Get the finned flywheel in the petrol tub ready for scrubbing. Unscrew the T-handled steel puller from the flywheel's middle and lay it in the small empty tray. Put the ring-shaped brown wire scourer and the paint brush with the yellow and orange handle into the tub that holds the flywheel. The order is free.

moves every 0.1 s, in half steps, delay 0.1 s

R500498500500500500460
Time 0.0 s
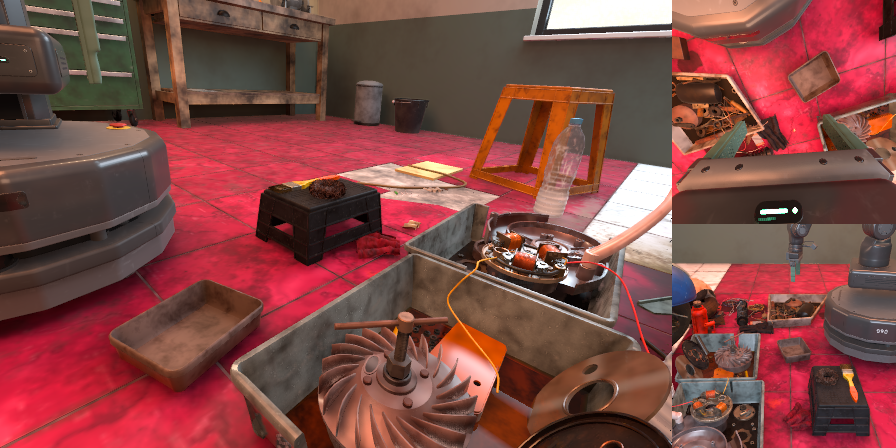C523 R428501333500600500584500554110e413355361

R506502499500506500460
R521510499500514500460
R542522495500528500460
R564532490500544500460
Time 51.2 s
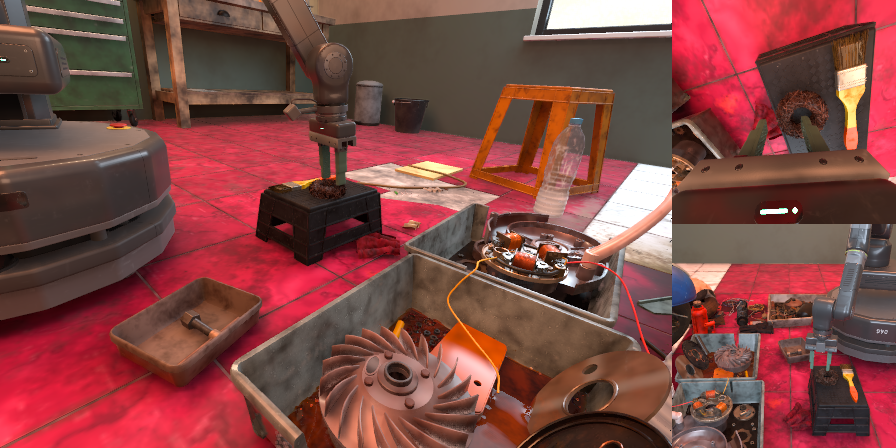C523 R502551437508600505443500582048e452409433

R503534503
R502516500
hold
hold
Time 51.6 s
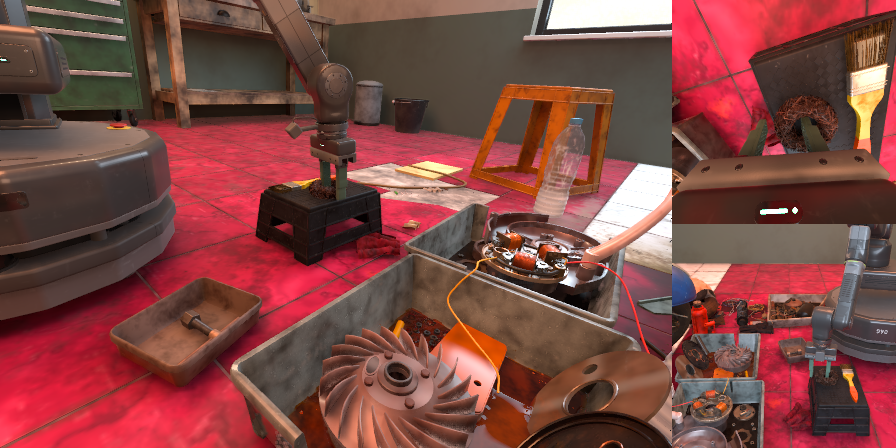C523 R502558437508600505443500582048e454417434

hold
hold
hold
hold
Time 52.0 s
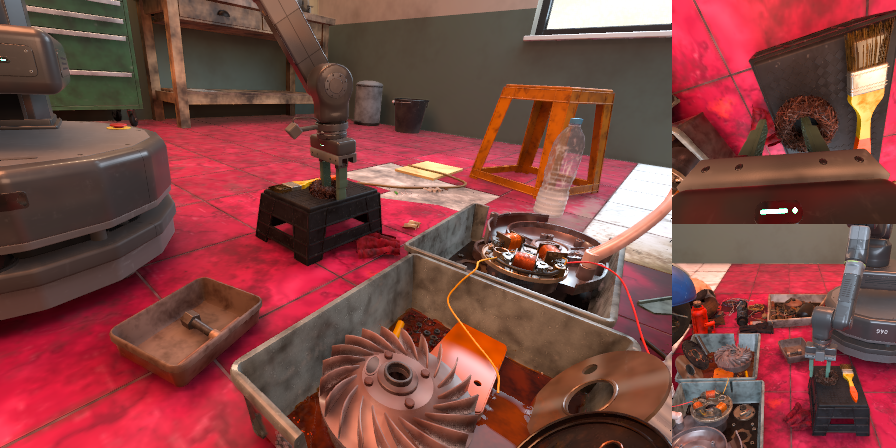C523 R502558437508600505443500582048e454417434

hold
hold
hold
hold
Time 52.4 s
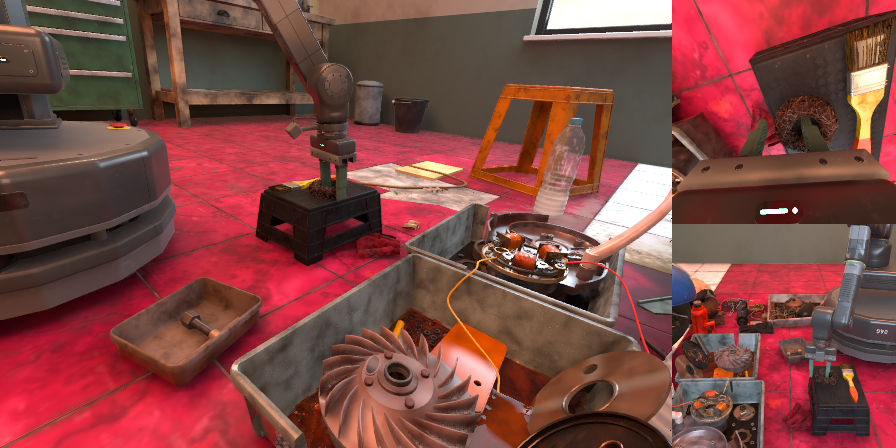C523 R502558437508600505443500582048e454417434

hold
hold
hold
hold
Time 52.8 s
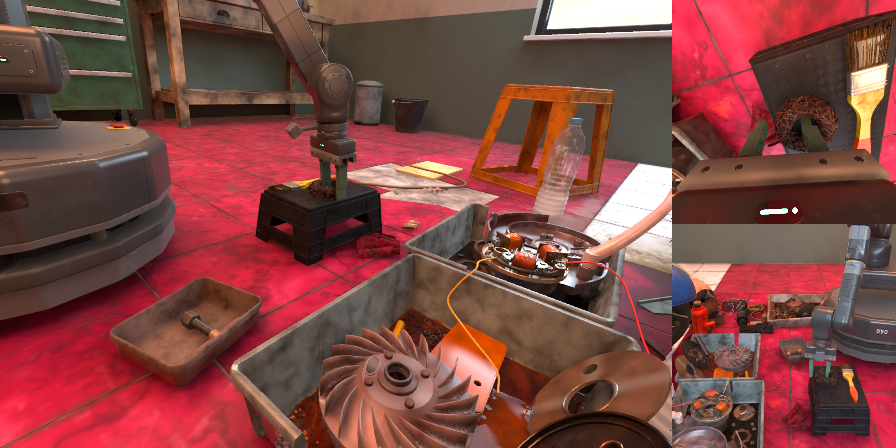C523 R502558437508600505443500582048e454417434

hold
hold
hold
hold
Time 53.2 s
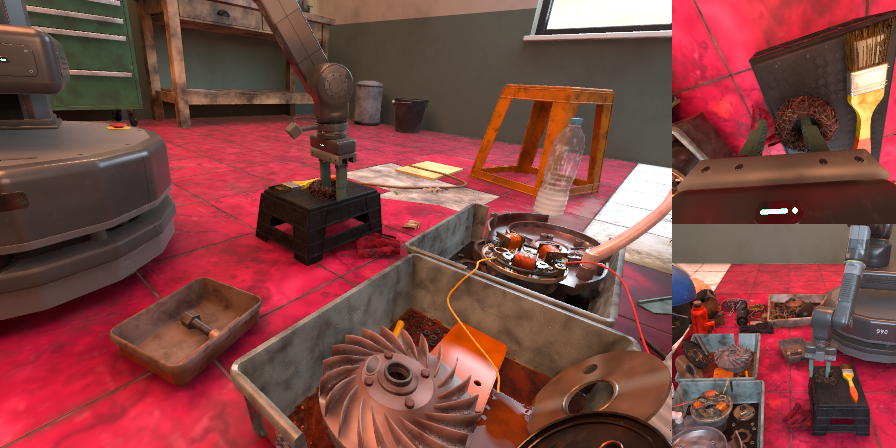C523 R502558437508600505443500582048e454417434

hold
hold
hold
hold
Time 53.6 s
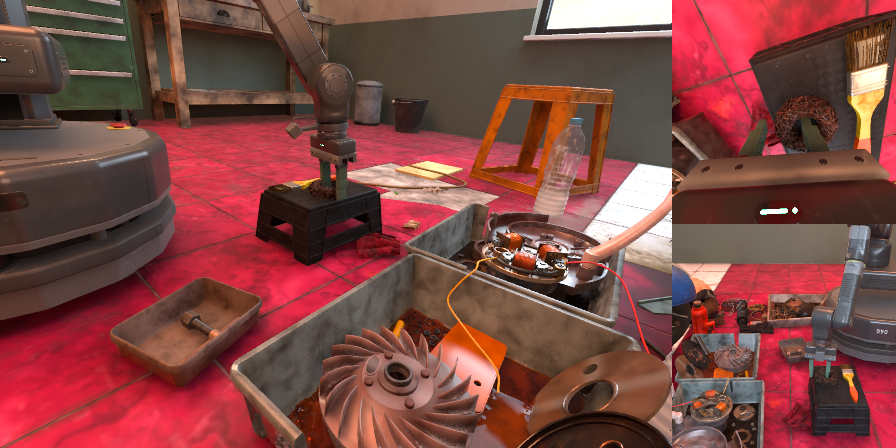C523 R502558437508600505443500582048e454417434

hold
hold
hold
hold
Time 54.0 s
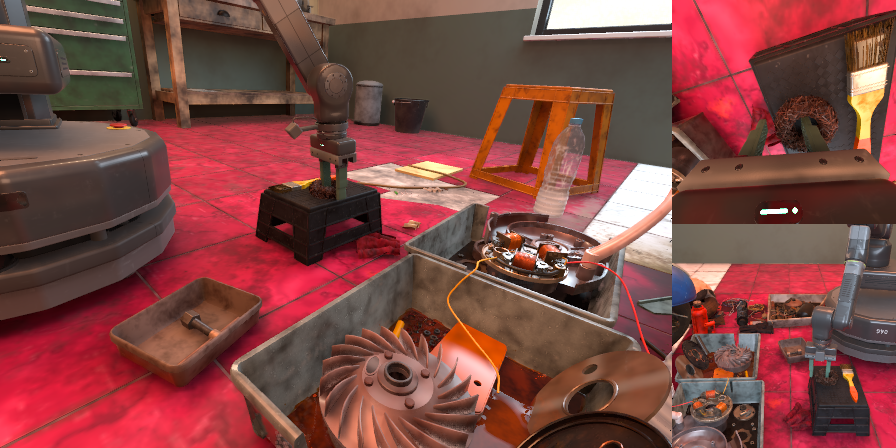C523 R502558437508600505443500582048e454417434

hold
hold
hold
hold
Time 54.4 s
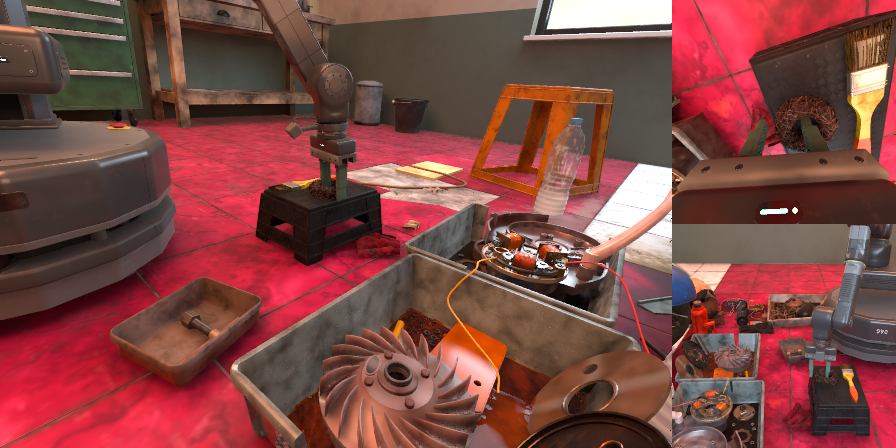C523 R502558437508600505443500582048e454417434

hold
hold
hold
hold
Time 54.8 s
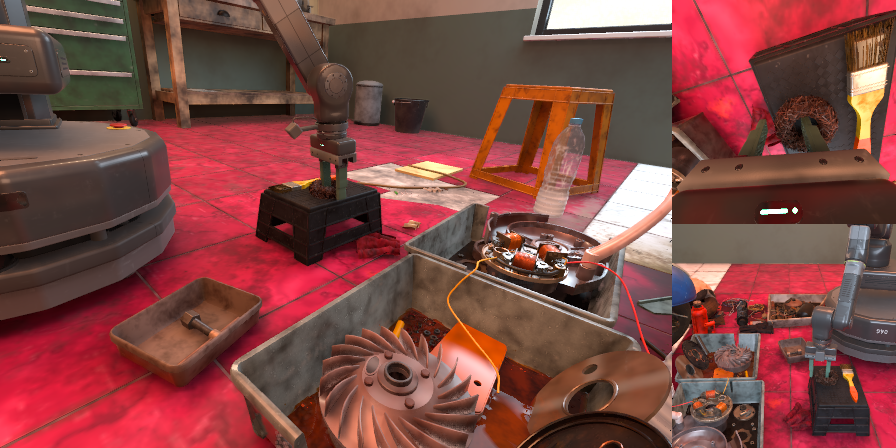C523 R502558437508600505443500582048e454417434

hold
hold
hold
hold
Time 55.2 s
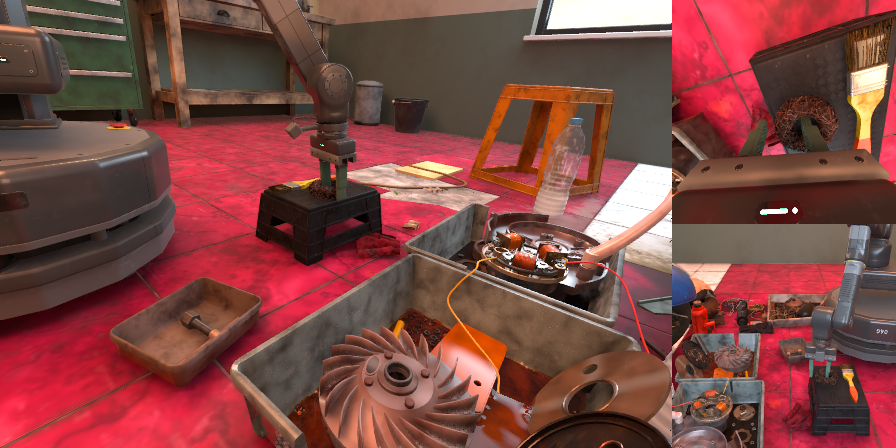C523 R502558437508600505443500582048e454417434

hold
R500498500500502500465
hold
hold
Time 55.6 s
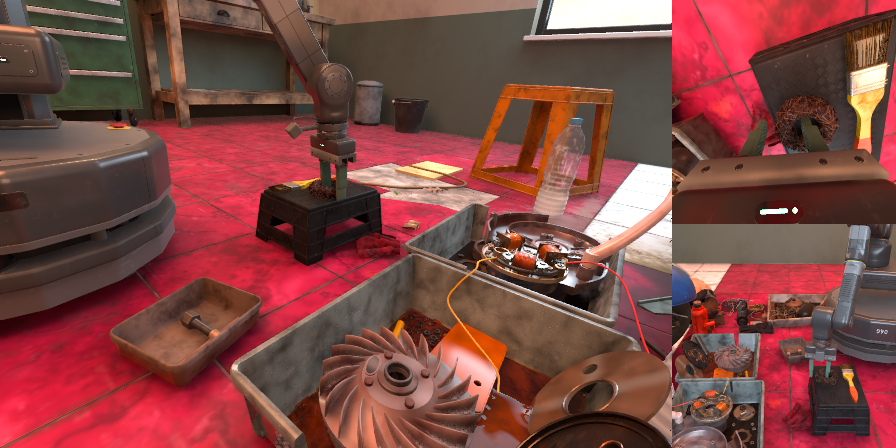C523 R502558437508600505444500583048e454417434

hold
hold
hold
hold
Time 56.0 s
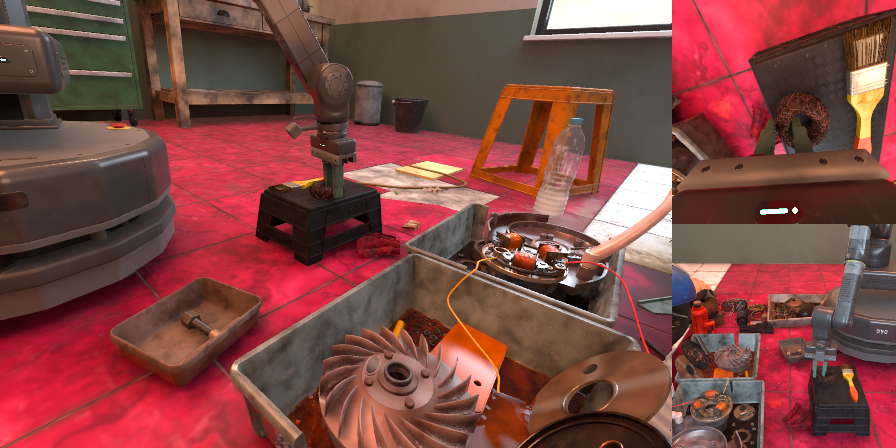C523 R502558438508600505444500583021e454417434

hold
hold
hold
R500484500500500500493
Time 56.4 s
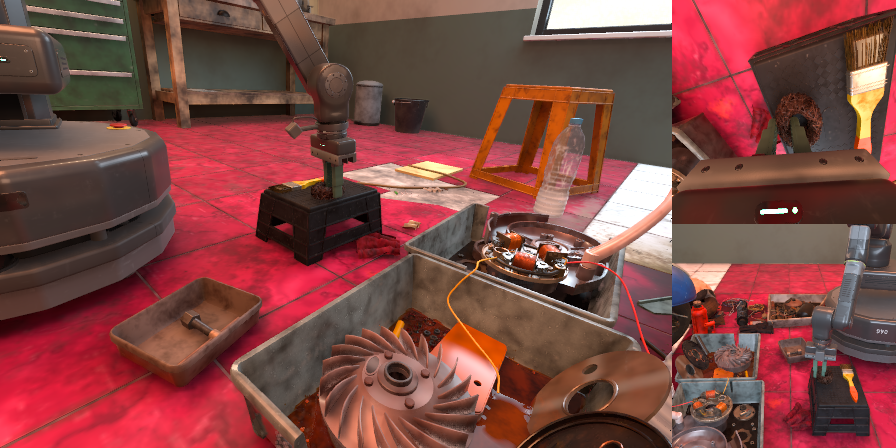C523 R502558438508600505444500583019e454417434

R501464496500500500504
R507446477500510500500
R515440452500522500500
R523462423500536502500
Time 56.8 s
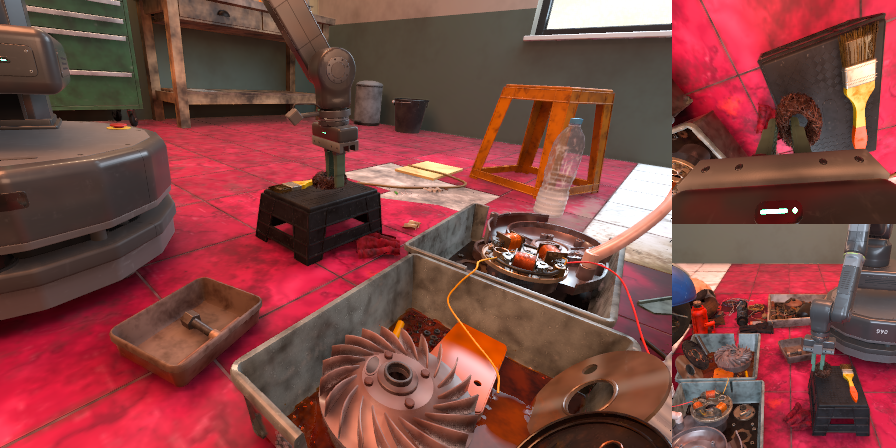C523 R503549434509600505449500586019e453411432

R530492402500546502500
R534508393500548502500
R535510391500550502500
R535510391500550500500
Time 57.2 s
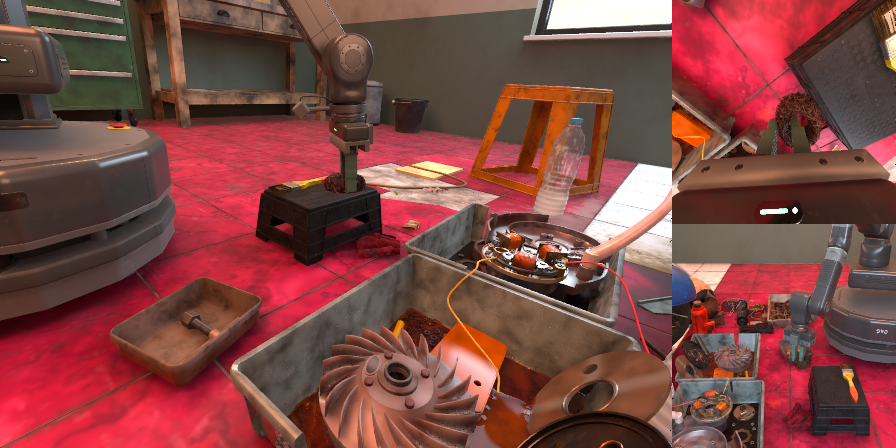C523 R510547413508600502479500598018e456409420

R534510393498550500500
R536508393498550500500
R534510393498550500500
R534510393498550498500
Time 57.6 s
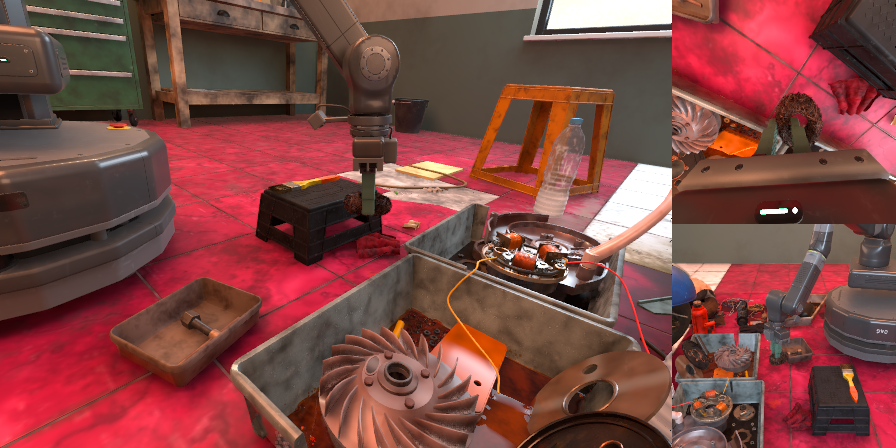C523 R518550390508600498517500598018e460415405

R534512393498548498500
R533522397498546498500
R532536405498544498500
R528556422498536498500
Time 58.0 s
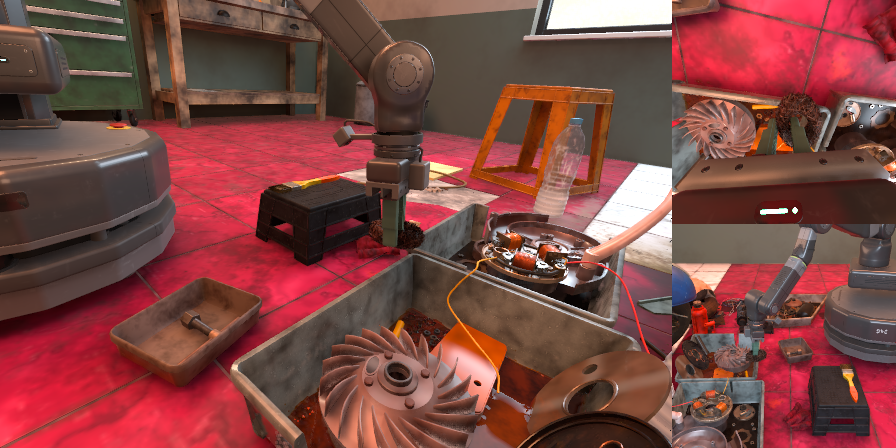C523 R526555367507600495551501586018e463425391

R523568442498524498500
R515560462498514498500
R509540479500508498500
R504518493
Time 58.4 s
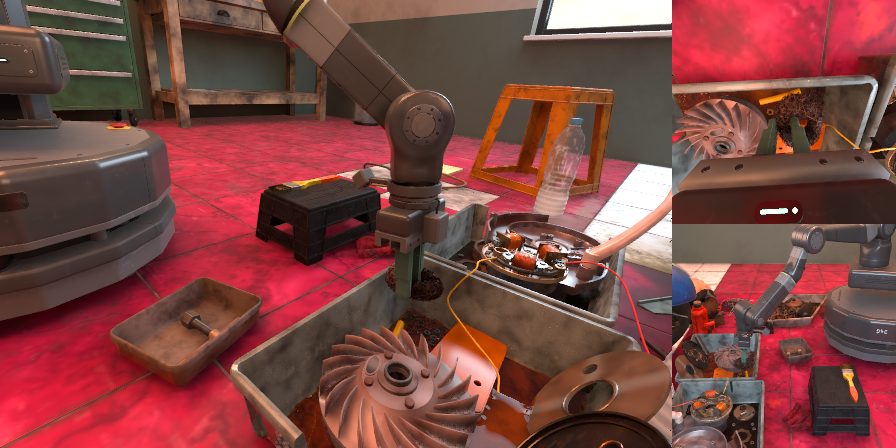C523 R530567356507600493565500576018e463444383

hold
hold
R500496500
hold
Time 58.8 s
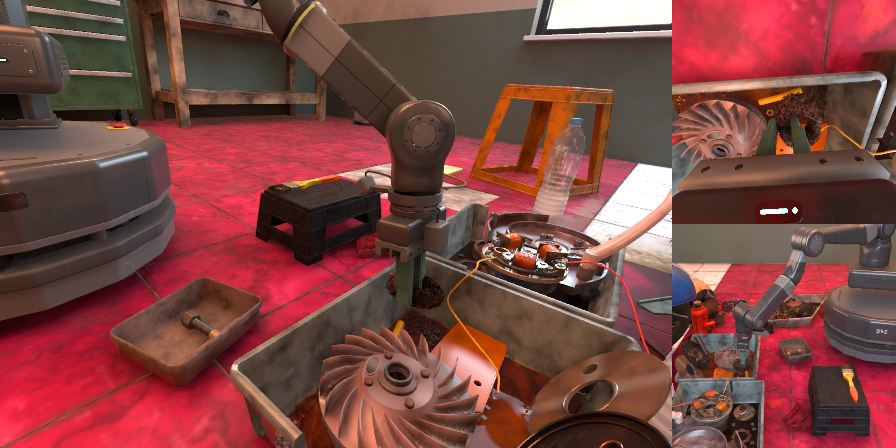C523 R530569356507600494565500576018e463447383

hold
hold
hold
hold
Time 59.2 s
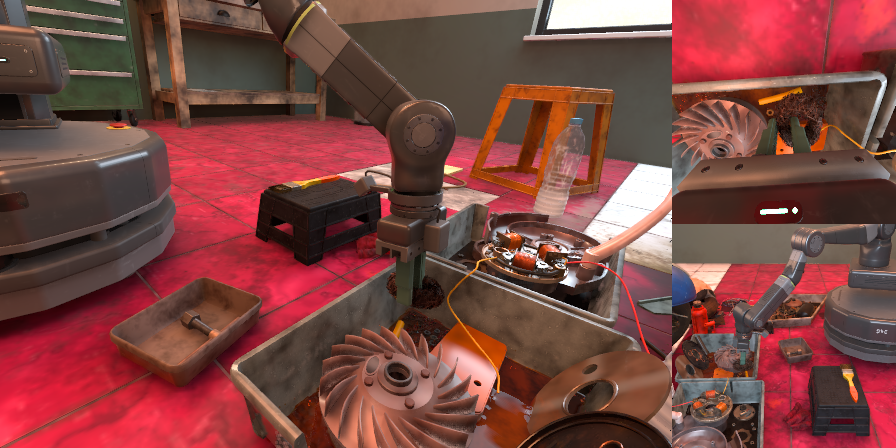C523 R530569355507600494565500576018e463447383

hold
hold
hold
hold
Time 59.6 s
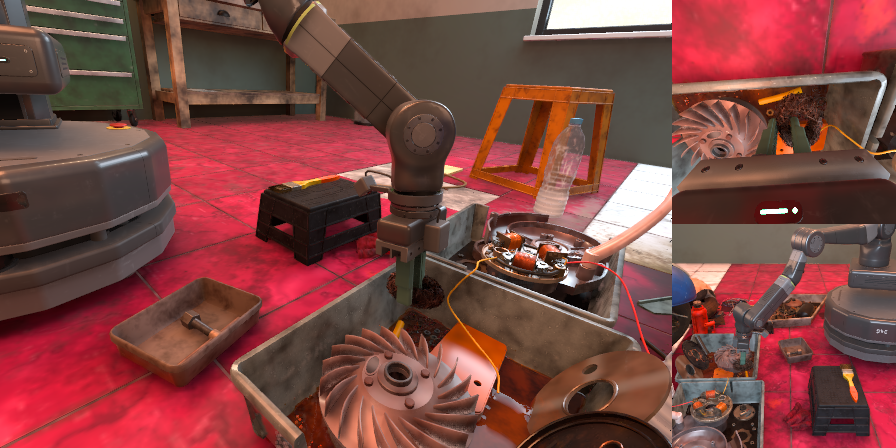C523 R530569356507600494565500576018e463447383

hold
hold
hold
hold
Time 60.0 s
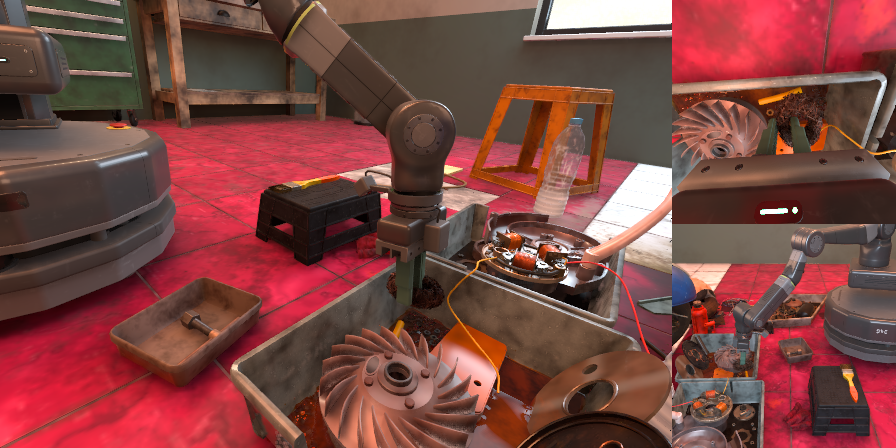C523 R530569356507600494565500576018e463447383

hold
hold
hold
hold
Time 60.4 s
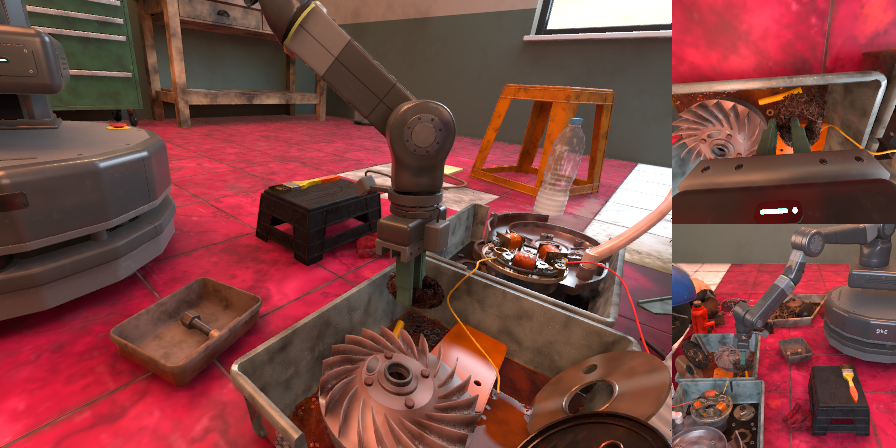C523 R530569356507600494565500576018e463447383

hold
hold
hold
hold
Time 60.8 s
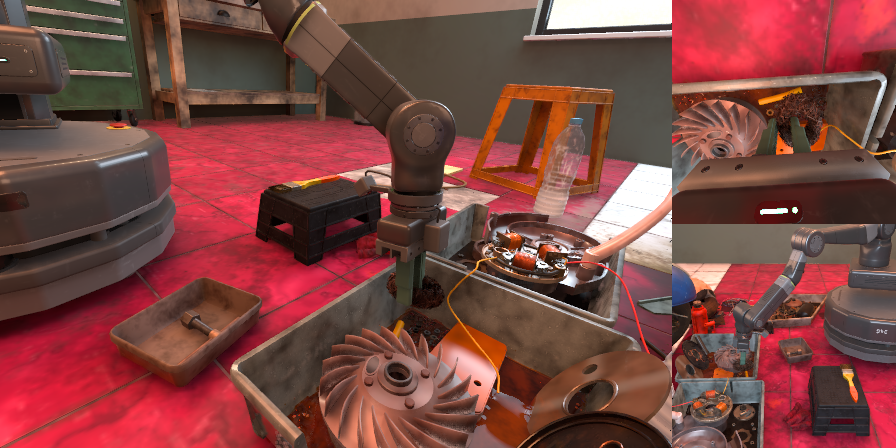C523 R530569356507600494565500576018e463447383

hold
hold
hold
hold
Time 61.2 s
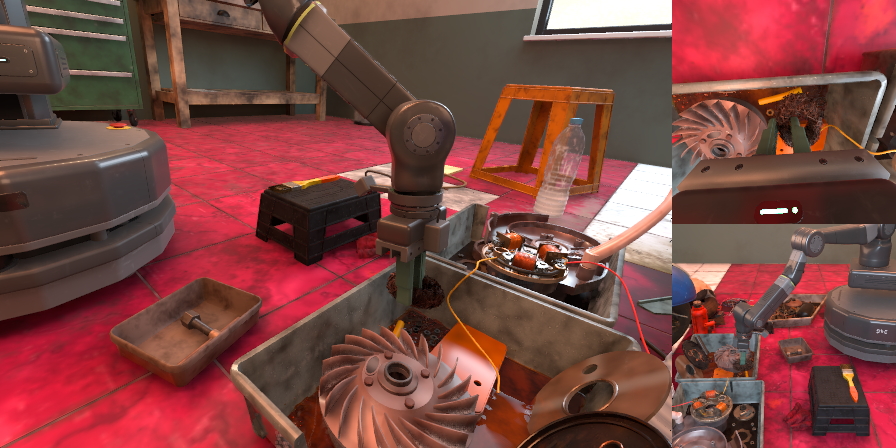C523 R530569356507600494565500576018e463447383

hold
hold
hold
hold
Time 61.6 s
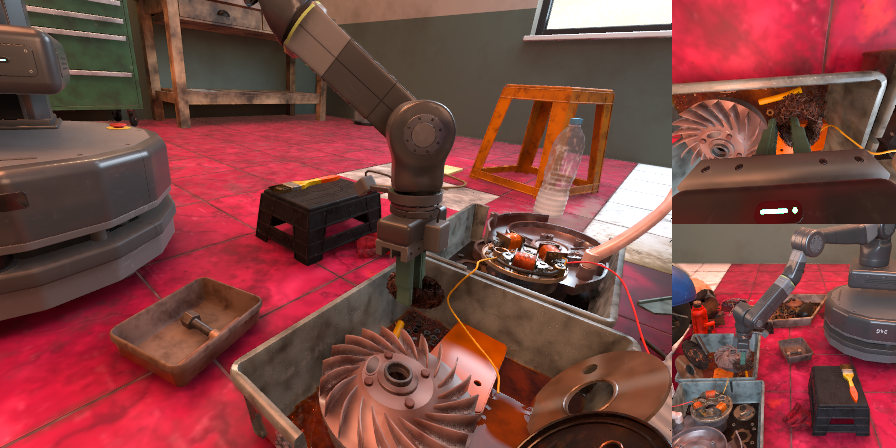C523 R530569356507600494565500576018e463447383

hold
hold
hold
hold
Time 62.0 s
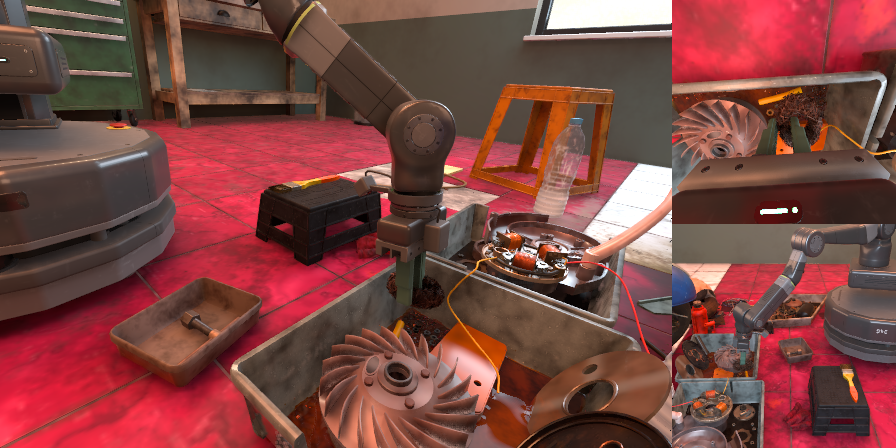C523 R530569356507600494565500576018e463447383

hold
hold
hold
hold
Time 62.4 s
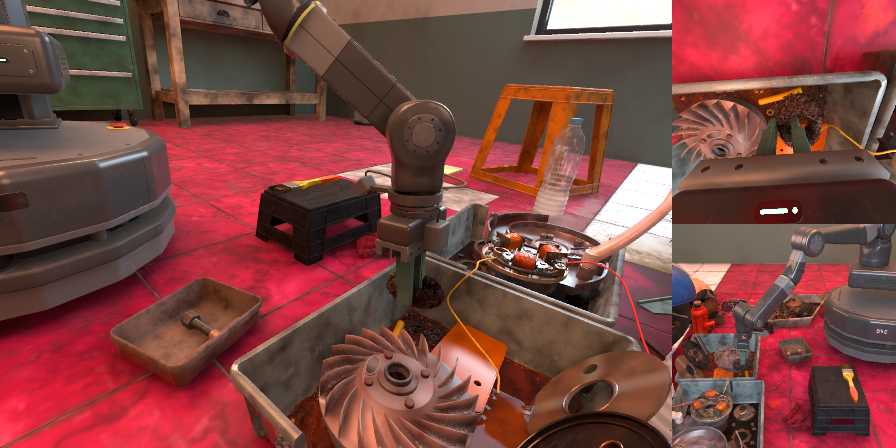C523 R530569356507600494565500576018e463447383

hold
R500508500
R502520498
R502536498
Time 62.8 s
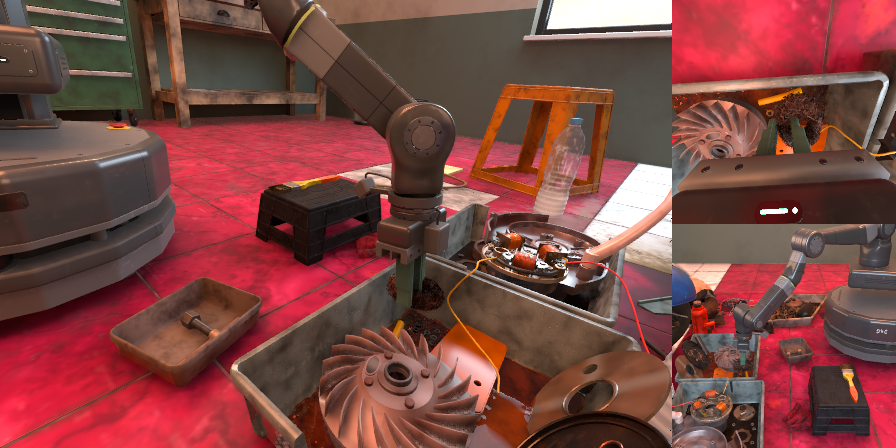C523 R530571356507600494565500576018e463448383

R503546497
R503546497
R503536497
R502526498
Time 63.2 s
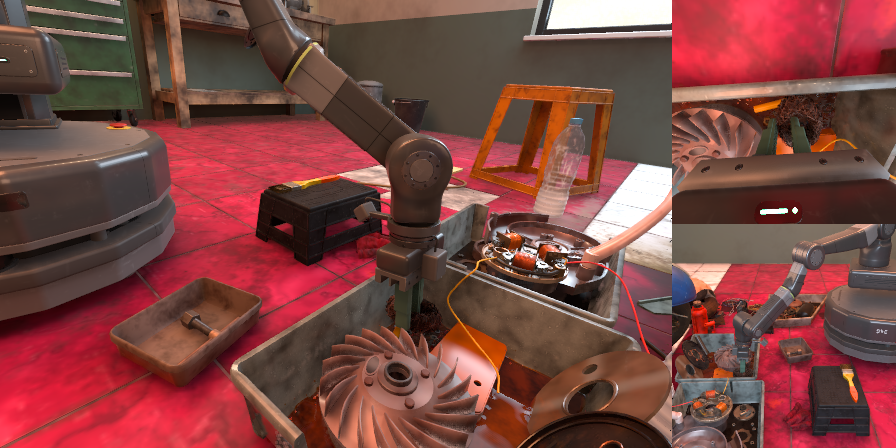C523 R531580355507600494565500576018e461460382

R502520498
R500510500
hold
hold
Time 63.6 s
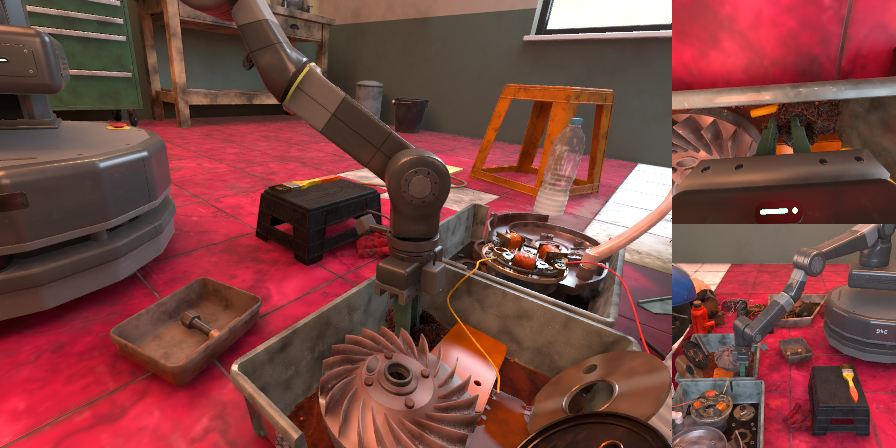C523 R531584355507600494565500576018e460467382

hold
R500498500500500500520
hold
hold
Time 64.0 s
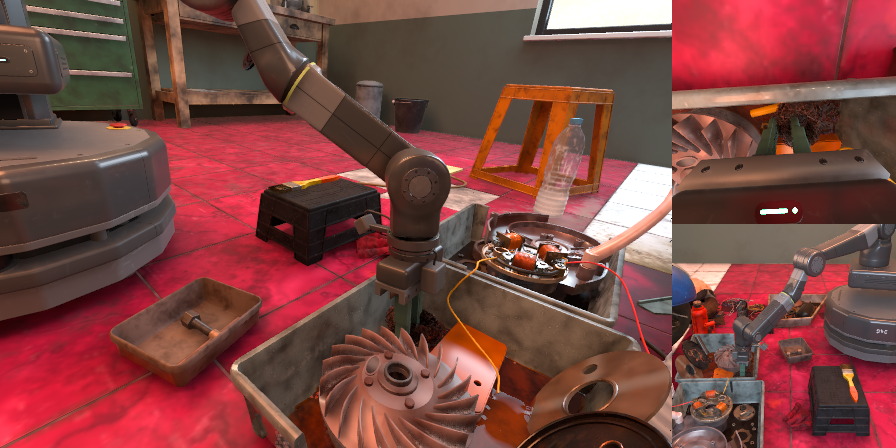C523 R532584355507600494565500576018e460467383

hold
hold
hold
hold
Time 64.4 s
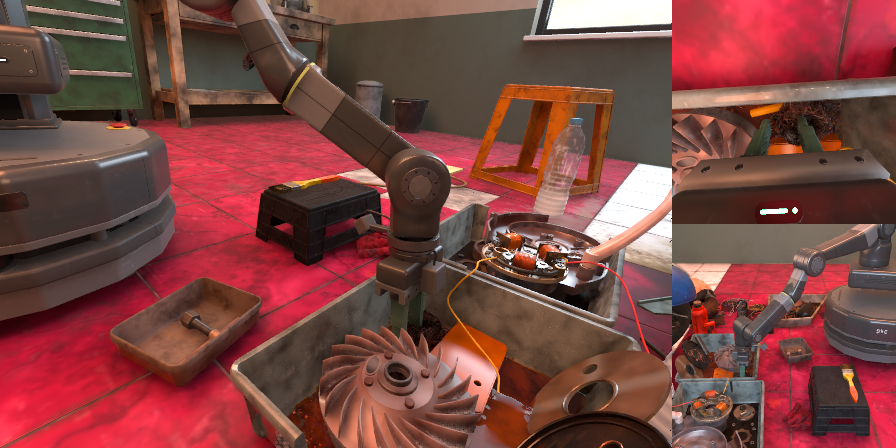C523 R532584355507600494565500576038e460467383

hold
hold
hold
hold
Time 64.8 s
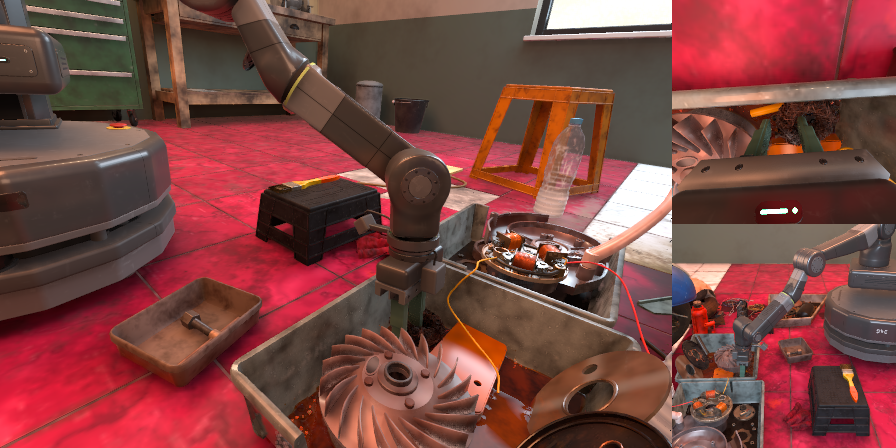C523 R532584355507600494565500576038e460467383

hold
hold
hold
hold
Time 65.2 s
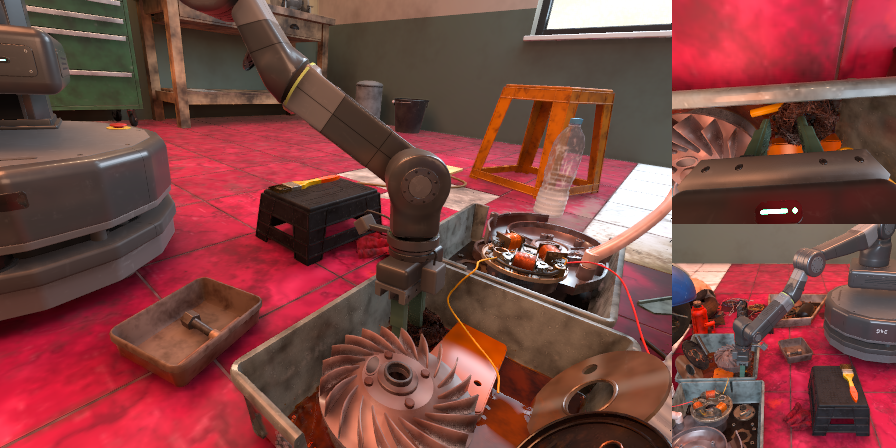C523 R532584355507600494565500576038e460467383

hold
hold
hold
hold
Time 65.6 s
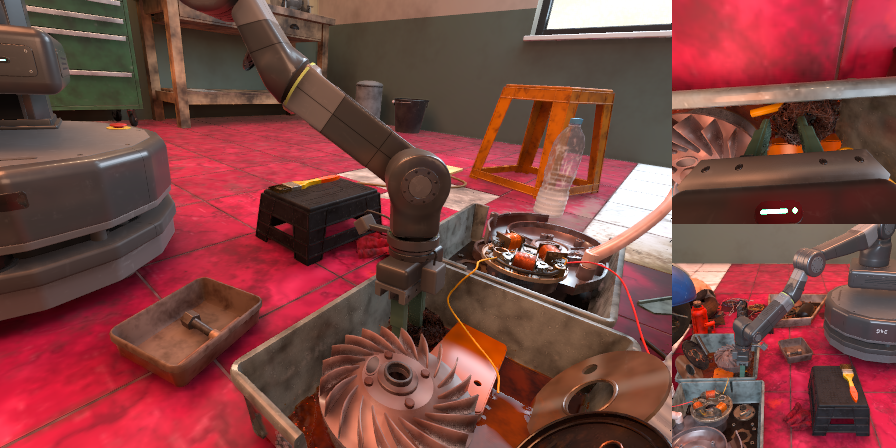C523 R532584355507600494565500576038e460467383

hold
hold
hold
hold
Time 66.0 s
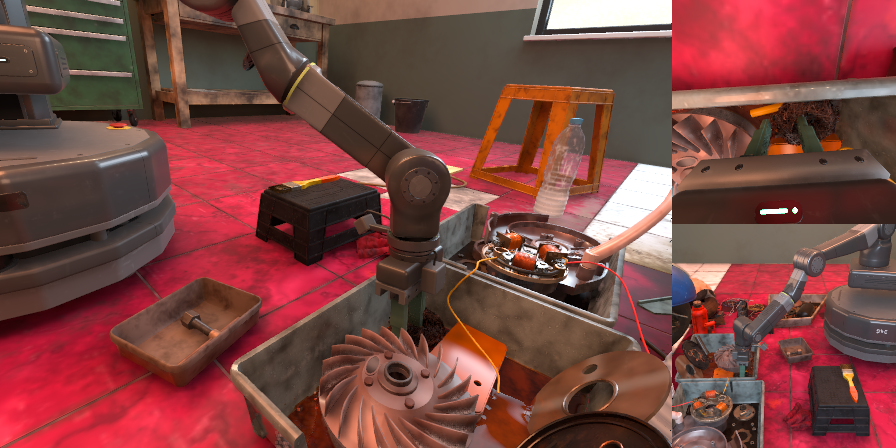C523 R532584355507600494565500576038e460467383

hold
hold
hold
hold
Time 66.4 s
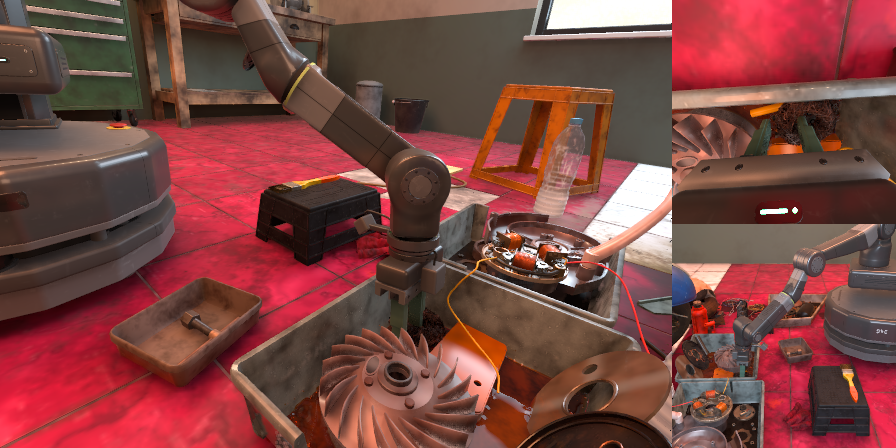C523 R532584355507600494565500576038e460467383

hold
hold
hold
hold
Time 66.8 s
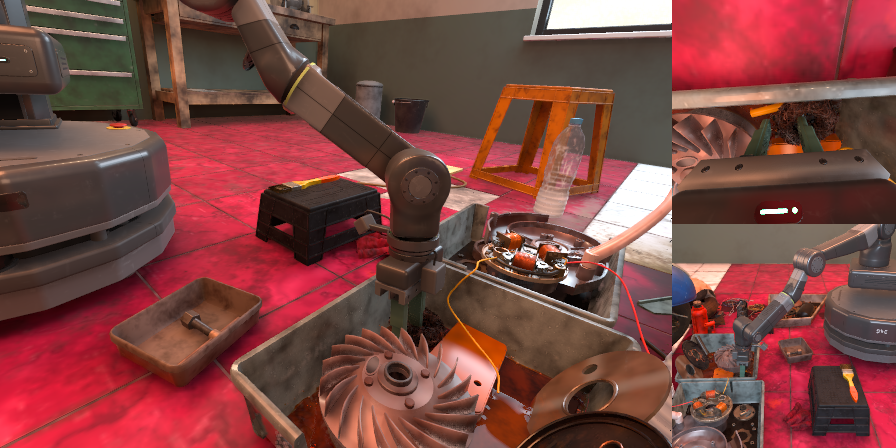C523 R532584355507600494565500576038e460467383

hold
hold
hold
hold
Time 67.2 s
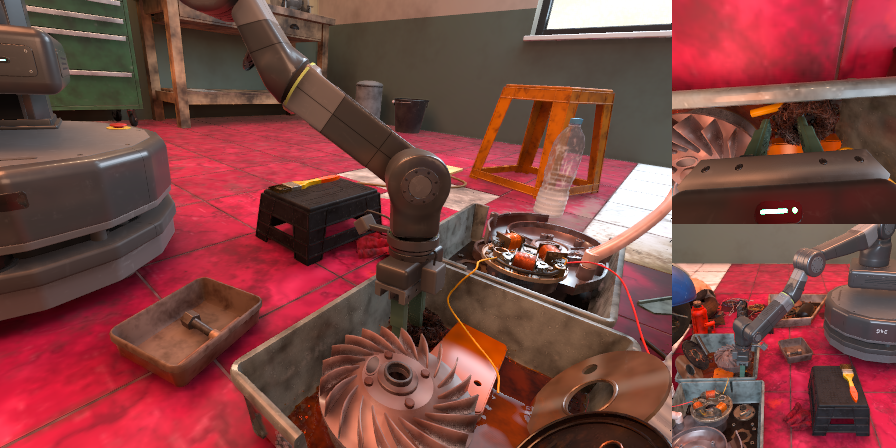C523 R532584355507600494565500576038e460467383

hold
hold
hold
hold
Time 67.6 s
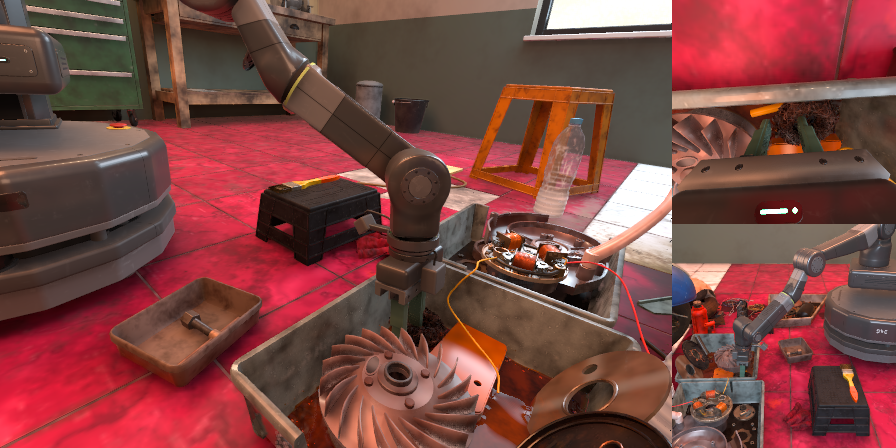C523 R532584355507600494565500576038e460467383

hold
hold
hold
hold
